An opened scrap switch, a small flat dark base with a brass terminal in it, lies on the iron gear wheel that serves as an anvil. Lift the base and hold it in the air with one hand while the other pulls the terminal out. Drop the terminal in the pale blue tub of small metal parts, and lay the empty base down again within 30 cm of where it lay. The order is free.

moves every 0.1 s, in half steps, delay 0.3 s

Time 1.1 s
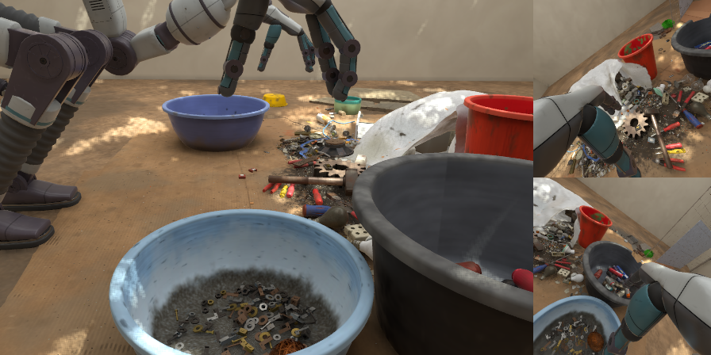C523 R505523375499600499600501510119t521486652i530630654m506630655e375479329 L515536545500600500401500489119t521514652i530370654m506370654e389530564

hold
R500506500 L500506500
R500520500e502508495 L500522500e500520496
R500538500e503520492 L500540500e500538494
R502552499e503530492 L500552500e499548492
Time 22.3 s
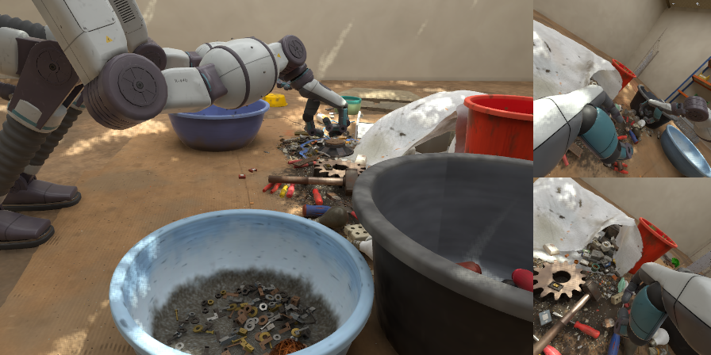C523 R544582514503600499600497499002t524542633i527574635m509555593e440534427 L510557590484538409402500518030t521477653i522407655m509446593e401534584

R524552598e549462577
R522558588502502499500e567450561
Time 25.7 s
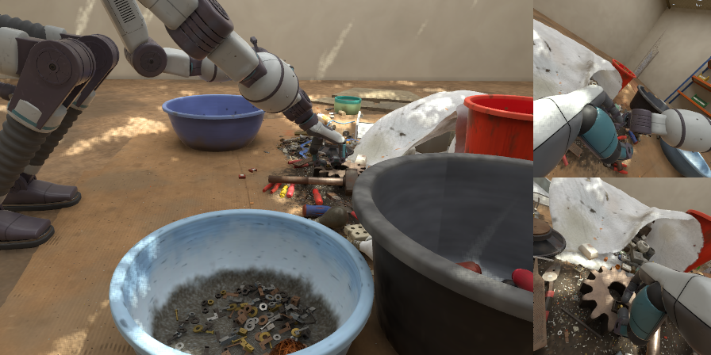C523 R555619554504600501600496499002t524542633i527575635m509555593e464507475 L510557590483537409402500518030t521477653i522407655m509446593e401534584

Rt500503500
Rt500501499i500497499m500500499
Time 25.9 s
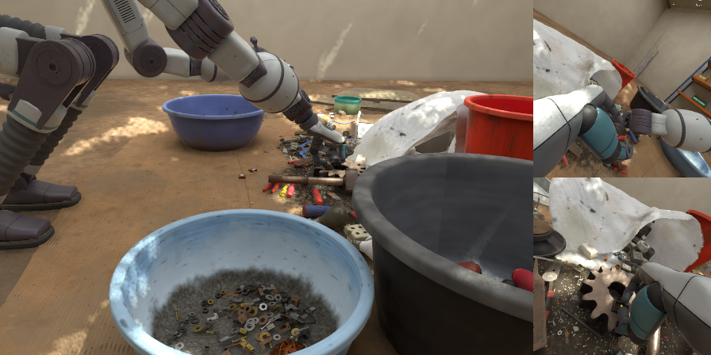C523 R555619554504600500600496499000t524545633i527575635m509555593e464507475 L510557590483537409402500518030t521477653i522407655m509446593e401534584

Rm500500497
Rt500501499i500496499m500499496
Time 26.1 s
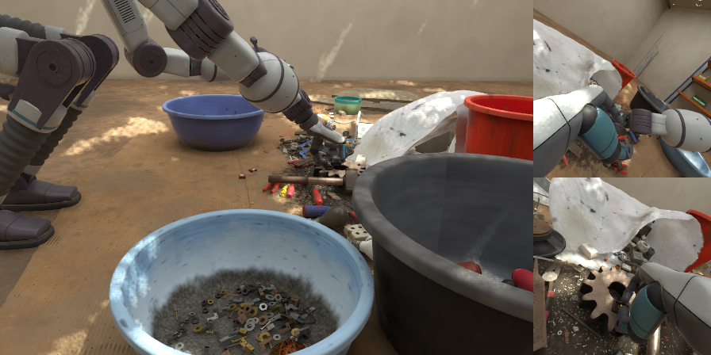C523 R555619554504600501600496499000t524546633i527575635m509555593e464507475 L510557590483537409402500518030t521477653i522407655m509446593e401534584

R500500500t501502499i501497499m500500496
Rt500499501i500500501m500500503
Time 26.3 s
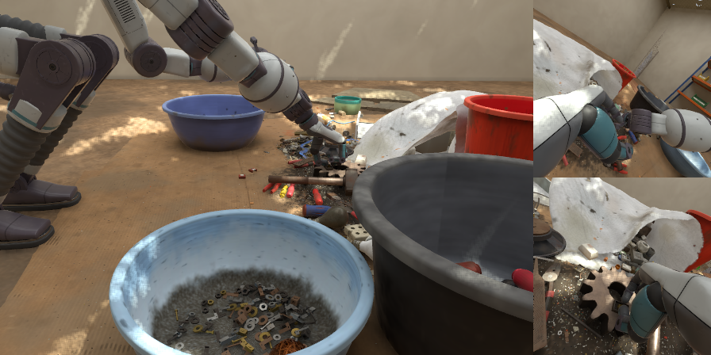C523 R555619554504600500600496499000t524547633i527573635m509555593e464507475 L510557590483537409402500518030t521477653i522407655m509446593e401534584

Rt500499500m500500503
Rt500503499i500497499m500500501
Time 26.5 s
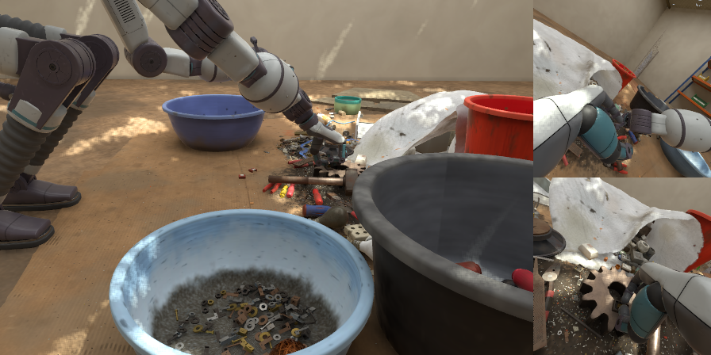C523 R555619554504600500600496499000t524547632i527571634m509554590e464507475 L510557590483537409402500518030t521477653i522407655m509446593e401534584

R500492500t501508496i501492496m500500496
R500476500499498498500t501508496i501492496
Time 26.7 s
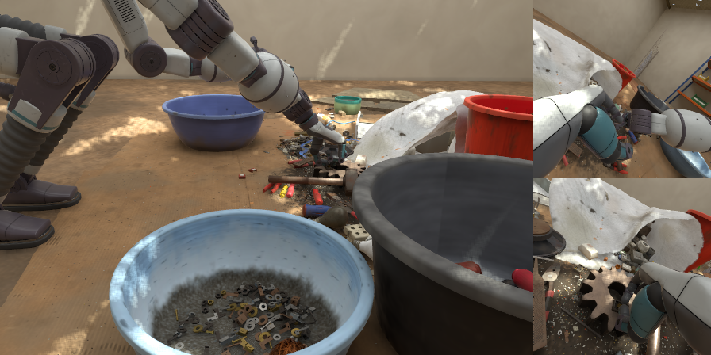C523 R555619554504600500600496499000t524547632i527571635m509554591e464507475 L510557590483537409402500518030t521477653i522407655m509446593e401534584

R498452494499492498500t501508496m500500496e536500426
R490432487502486499500m500500496e552498390
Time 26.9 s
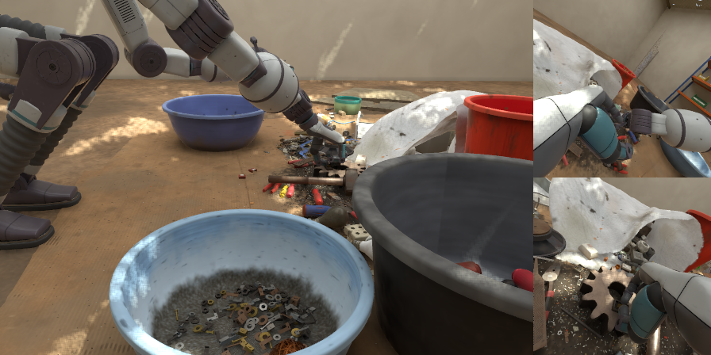C523 R555619554504600500600496499000t524548632i527571635m509554591e464507475 L510557590483537409402500518030t521477653i522407655m509446593e401534584

R479426470502478499500m500500496e544506362
R466432454504468498500i501491496m500500496
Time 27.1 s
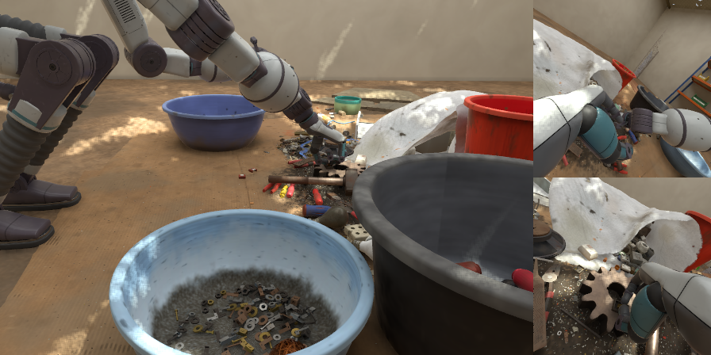C523 R555616554505600500600495500000t524548632i527571635m509554588e467508468 L510557590483537409402500518030t521477653i522407655m509446593e401534584

R458440440504462498500m500500496 L500500489
R454448432504460498500 L503504471
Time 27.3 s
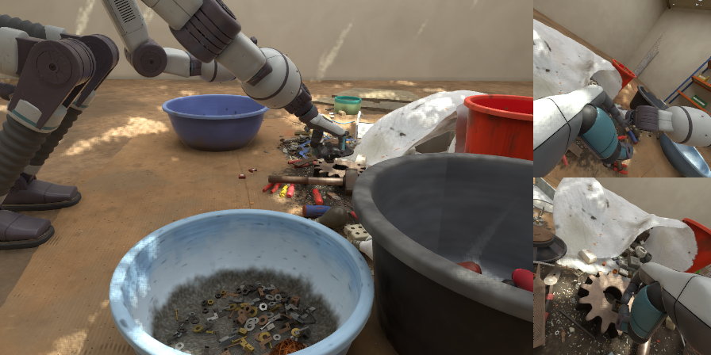C523 R554608552506600501600494506000t524548632i527571635m509555586e472508455 L510557590483537409402500518030t521477653i522407655m509446593e401534584

R453452433504458498500t502509496m500500497 L505508444
R452456431506458498500e516470361 L506510420
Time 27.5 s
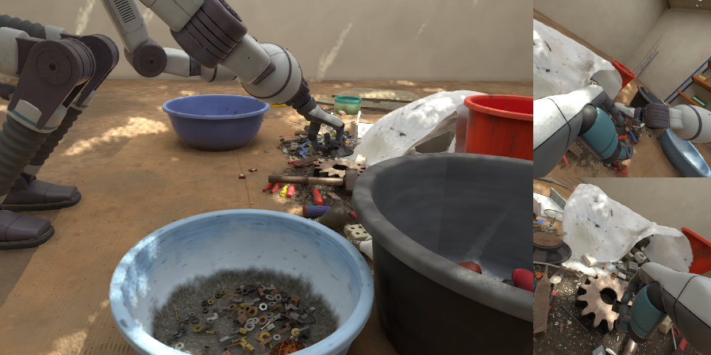C523 R550602547507600503598492517000t524548632i527571635m509555583e474509439 L510557590484537409402500518030t521477653i522407655m509446593e401534584

R452456431506458500500i502492495m500501498 L506512400
R452458431506458500500 L508514388
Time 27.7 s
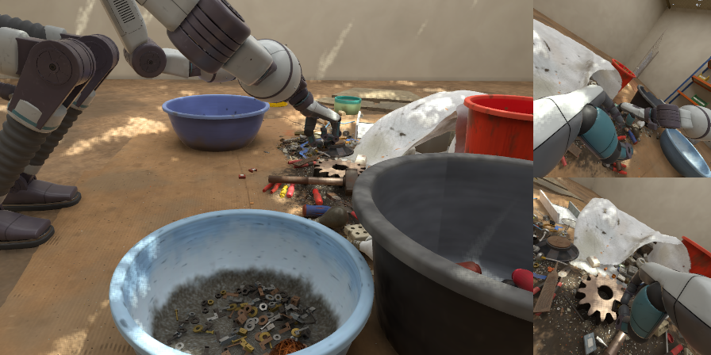C523 R545596541508600505595491531000t524548632i527570635m509555581e475508424 L511558586483537409402500518030t521477653i522407655m509446593e400535581

R452460431504458500500 L508516384
R454460430504458498500e512438393 L508516384e474518452
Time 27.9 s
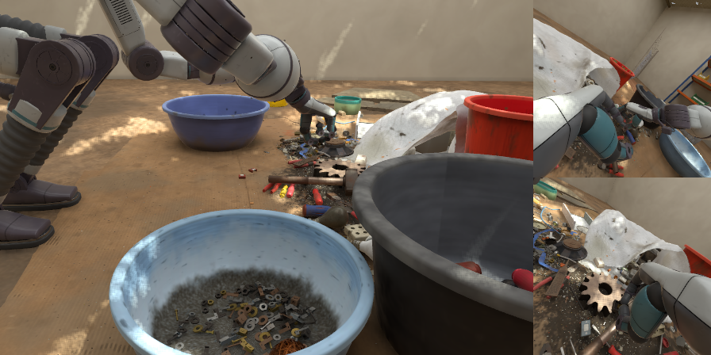C523 R540592534509599507589489544000t524548633i527570635m509555580e477504411 L511559578483537409402500518030t521477653i522407655m509446593e398538576

R454458430506460498500e513428401 L508514384e470514465
R454460430506460498500e513422406 L506514385e467510483
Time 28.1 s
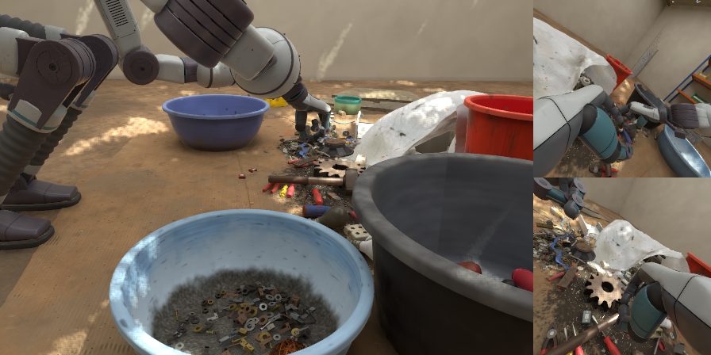C523 R536588528509599510582487556000t525548633i528571635m509555579e477500399 L512560566483537409402500518030t521477653i522407655m509446593e396541569

R454462430504458500500 L509512386e469506493
R454460432504458500500 L507514391e473504498
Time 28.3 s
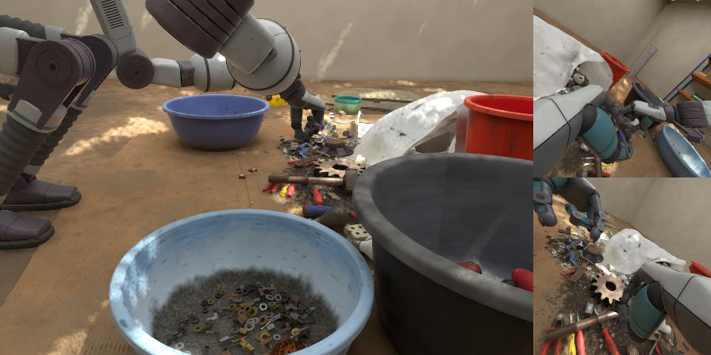C523 R531584521509599512573485567000t525548633i528570635m509556579e478493389 L513562554483538409402499518030t521477653i522407655m509446593e393542566

R458460435504460500500 L507514397e483506481
R460466441504464500500 L505514407e487506484
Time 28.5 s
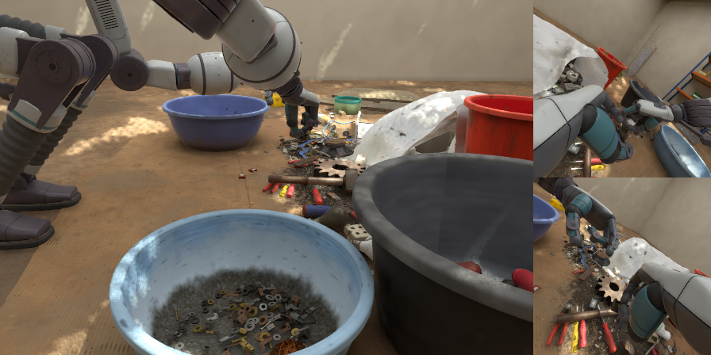C523 R526580514509598515563483576000t525548633i528570635m509556579e479486380 L513563543483538409402499518030t521477653i522407655m509446593e390543565

R466472449504470500500 L506512420e491502495
R474478459503476501500 L505508433e493502494
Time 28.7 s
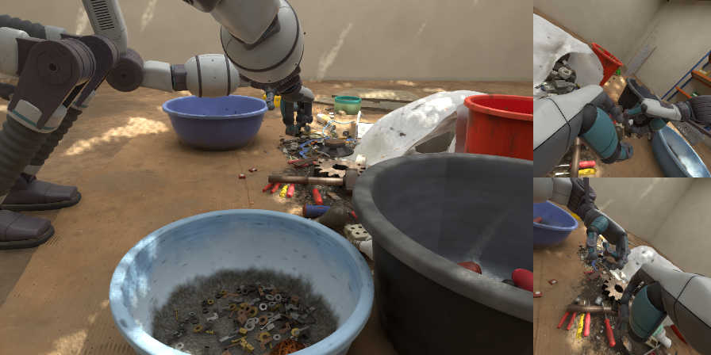C523 R521575508508598517551481584000t525548633i528570635m509556579e480477373 L514564532483538409402500518030t521477653i522407655m509446593e388543564

R482484473501484502500 L504506446e496502491
R495492487501492502500 L503506460e497500503
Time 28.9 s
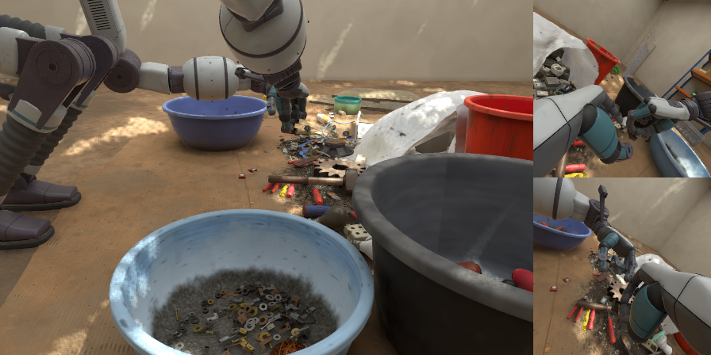C523 R517572502506598520541480589000t525548633i528570635m509556579e481468369 L515566522483537409402500518030t521477653i522407655m509446593e387543563

R497498497 L502504473e498496520
hold
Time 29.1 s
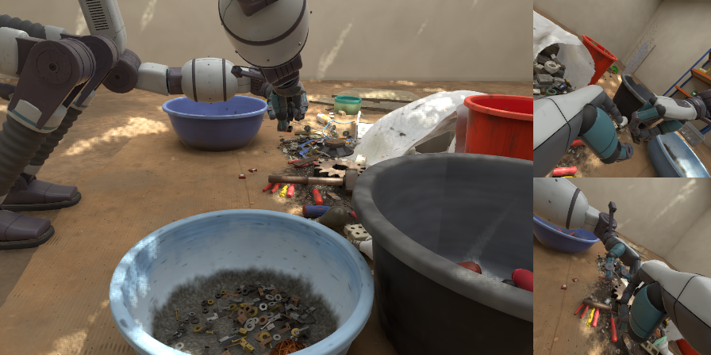C523 R515570498505598521534478592000t525548633i528570635m509556579e483462367 L515566516483537409402500518030t521477653i522407655m509446593e387544562

hold
hold
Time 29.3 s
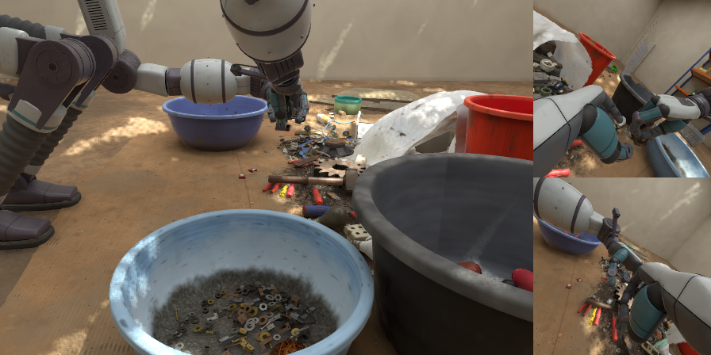C523 R514569497505598521532478592000t525548633i528570635m509556579e483461367 L515567512483537409402500518030t521477653i522407655m509446593e387543564

hold
L496500484502502499500
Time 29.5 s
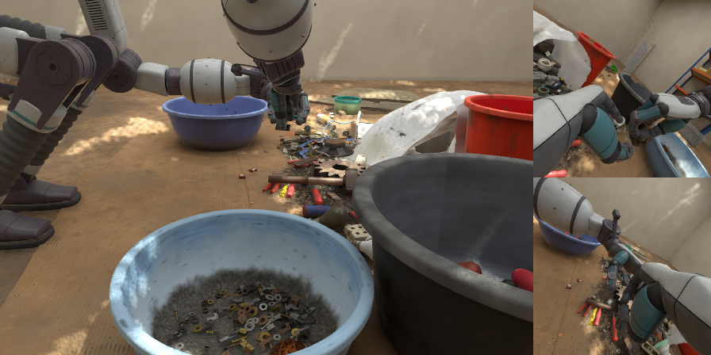C523 R514569497504598521532478592000t525548633i528570635m509556579e483461367 L516567511483537409402500518030t521477653i522407655m509446593e387543564

L494500470504502500500
L493502462
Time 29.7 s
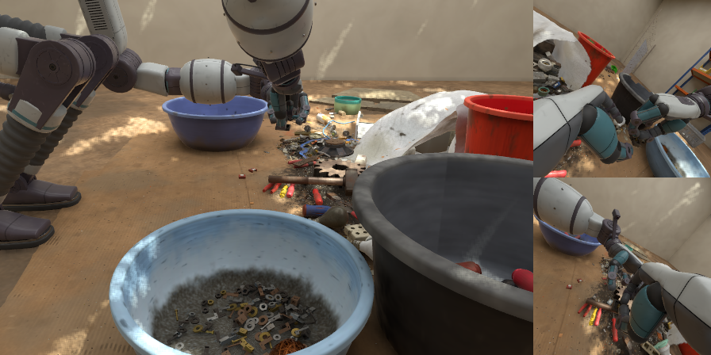C523 R514569497504598521532478592000t525548633i528570635m509556579e484461367 L515567511483537409402500518030t521477653i522407655m509446593e387543564

L495504467503502501500
L494508470
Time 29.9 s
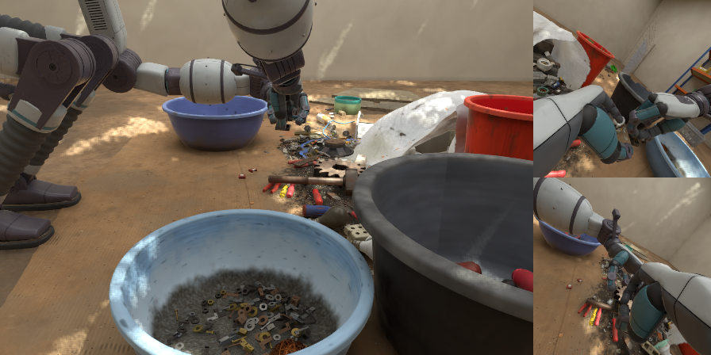C523 R514569497504598521532478592000t525548633i528570635m509556579e484461368 L515567508483539409402500519030t521477653i522407655m509446593e386543564

L496508474
L496508480
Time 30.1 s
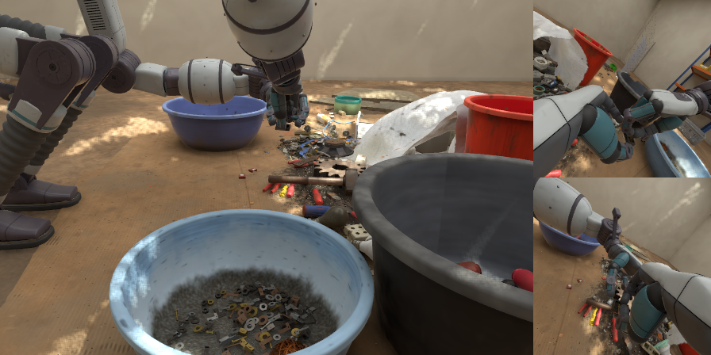C523 R514569497504598521532478592000t525548633i528570635m509556579e484461368 L514568505482539410402499519030t521477653i522407655m509446593e386544563

L496506486
hold
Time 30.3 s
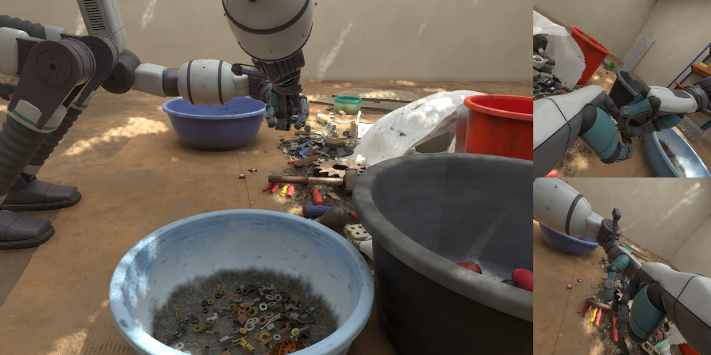C523 R514569497504598521532478592000t525548633i528570635m509556579e484461368 L514569502481540410402499520030t521477653i522407655m509446593e386544561

L498502496
hold
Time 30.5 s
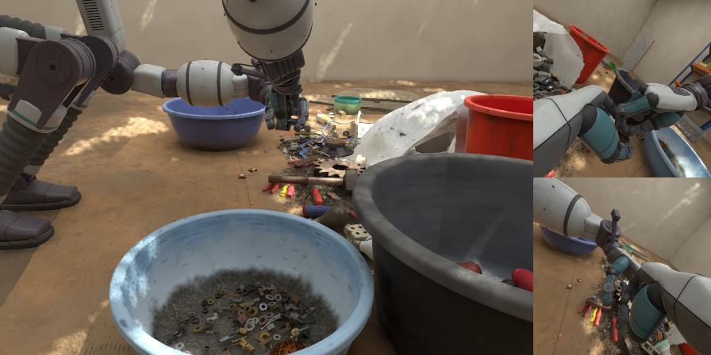C523 R514569497504598521532478592000t525548633i528570635m509556579e484461368 L513569501481539410402499520030t521477653i522407655m509446593e386544560

hold
hold
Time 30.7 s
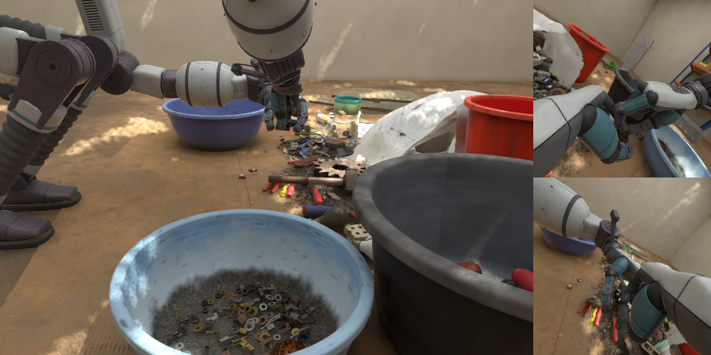C523 R514569497504598521532478592000t525548633i528570635m509556579e484461368 L513569500482539410402499520030t521477653i522407655m509446593e385544560

Lt500496500i500505500
Lt500494500i500506500
Li500506500
Lt500495500i501506500
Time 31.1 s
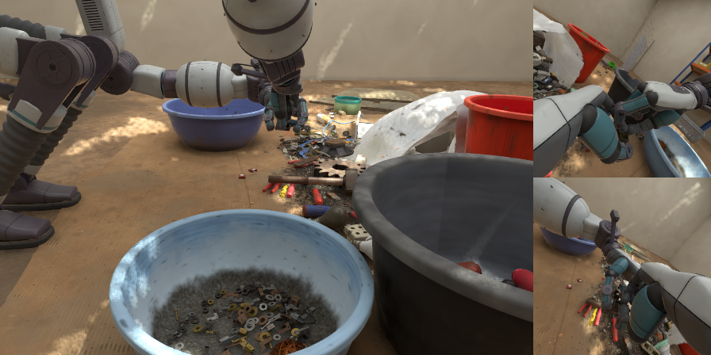C523 R514569497504598521532478592000t525548633i528570635m509556579e484461368 L513569500482540410402499520029t521476653i522408655m509446593e385544560

Lt500501500i501506500
Li501506500
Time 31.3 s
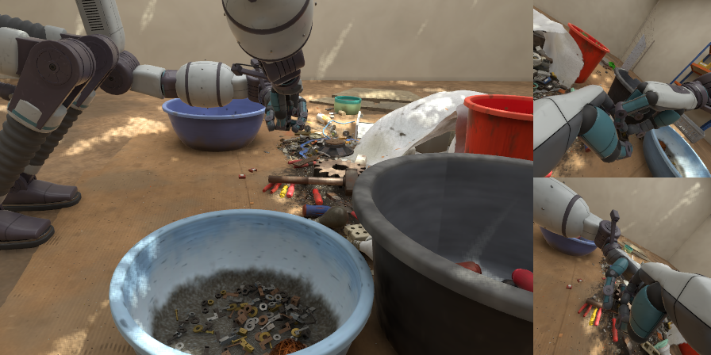C523 R514569497504598521532478592000t525548633i528570635m509556579e484461368 L513569500482540410402499520023t521473653i522413655m509446593e385544560

Lt500498499i500502499
Lt502483496i502513496m500500498
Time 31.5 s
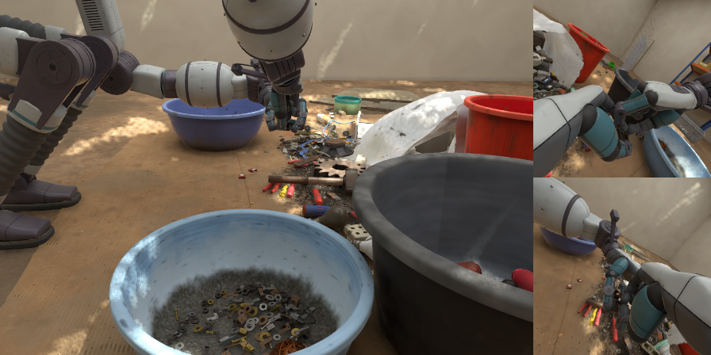C523 R514569497504598521532478592000t525548633i528570635m509556579e484461368 L513569500482540410402499520021t521472654i523416655m509446593e385544560

L500500500t503469491i504526491m500501496
Lt504461487i506535486
Lm500500496
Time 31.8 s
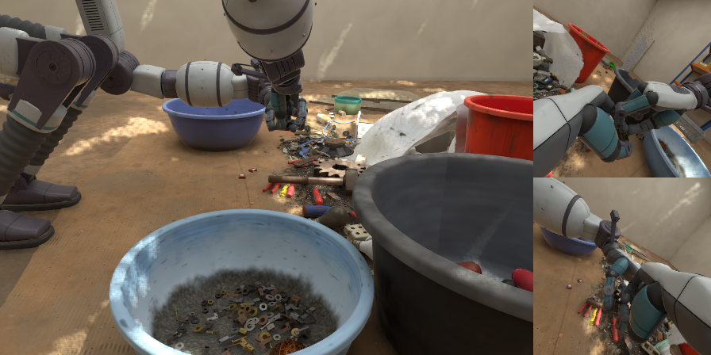C523 R514569497504598521532478592000t525548633i528571635m509556579e484461368 L513569500482540410402499520020t521472653i523418655m509446593e385544560

Lm500500496
Lt508465489m500500496
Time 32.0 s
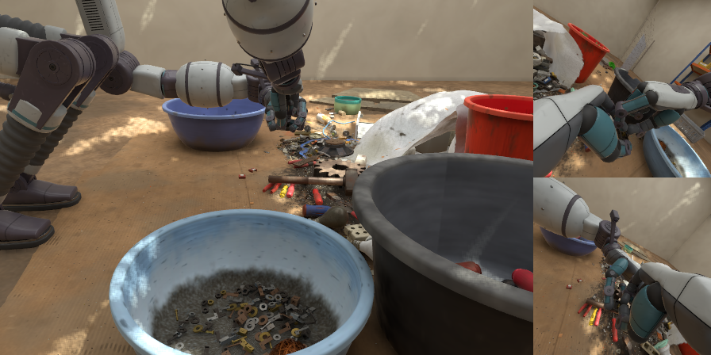C523 R514569497504598521532478592000t525548633i528571635m509556579e484461368 L513570500482540410402499520017t521470653i525418655m509446590e385544560

Lt512466489i497535485m500500496
hold
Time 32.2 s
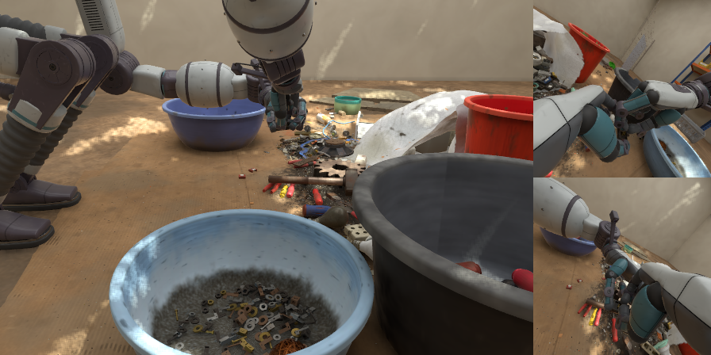C523 R514569497504598521532478592000t525548633i528571635m509556579e484460367 L513570500482540410402499520015t516467652i533419655m509446588e385544560

Lt515465488m500500496
Li505534487m500500496
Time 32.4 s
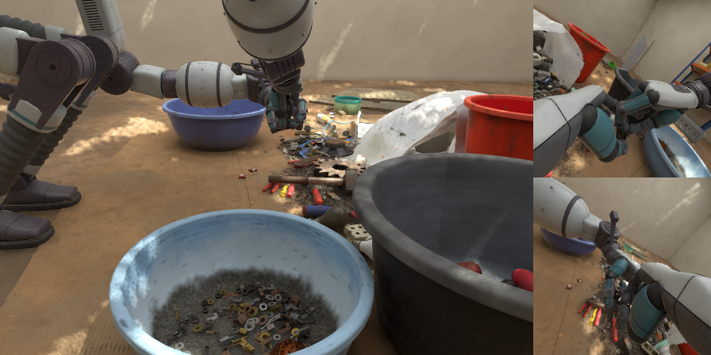C523 R514569497504598521532478592000t525548633i528570635m509556579e484460367 L513570500482540410402499520015t515467652i531419655m509446585e385544560

Rt502514493i502486493
R500500500t503520489i503481489 Lt505463487i506533487m500499498
